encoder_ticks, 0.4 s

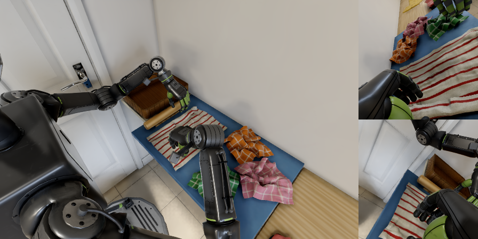R joints 44 42 -36 118 89 -83 -29, 382 -106 114, 1 9 -100, 5 99 9, 34, tips 15 22 125, 21 71 125, 4 72 125, -13 72 122, -28 74 109. L joints 54 19 -31 79 68 -91 -41, 549 96 91, 0 0 -100, -25 97 0, 35, tips 15 -22 124, 21 -71 125, 4 -72 125, -13 -73 122, -27 -76 109. Torso joints 367. Base. Camera 150 -405 669, 44 54 -72, 75 -66 -4
2545,2530,1642,3393,3056,1104,1720,34,15,22,125,21,71,125,4,72,125,-13,72,122,-28,74,109,2666,2268,1692,2943,2820,1009,1586,35,15,-22,124,21,-71,125,4,-72,125,-13,-73,122,-27,-76,109,367,0,0,2048

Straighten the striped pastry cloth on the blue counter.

2540,2522,1621,3390,3033,1103,1710,34,15,22,125,21,71,125,4,72,125,-13,72,122,-28,74,109,2694,2185,1656,2880,2718,1087,1701,36,15,-21,124,21,-72,125,4,-73,125,-13,-73,122,-28,-76,110,367,0,0,2048
